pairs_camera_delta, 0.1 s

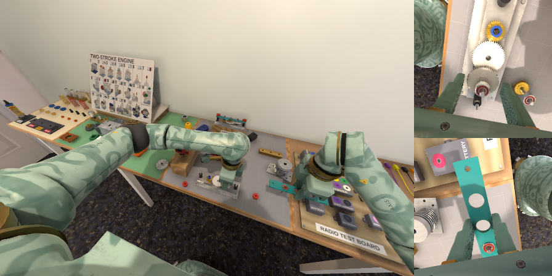R 294 171 446, -1 71 71, -34 66 -67, 27. L 79 168 547, 0 70 71, 34 -67 66, 54. Base. Head 20 45. Camera 561, 0 -71 -71

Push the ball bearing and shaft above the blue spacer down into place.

R: position x=+0 y=+0 z=+0 grip=-27 | L: position x=+0 y=-8 z=-8 rotation rx=-0.1 ry=-0.1 rz=+0.1 | base forward=+0 left=+0 turn_left=+0.0
